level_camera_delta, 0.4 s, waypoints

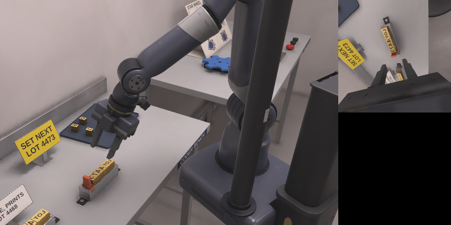R -149 575 776, -36 93 -6, 83 29 -48, 45. Base. Camera 740, 2 51 86, 100 -4 0

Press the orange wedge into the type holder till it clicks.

R506498502496499508500 B500500500
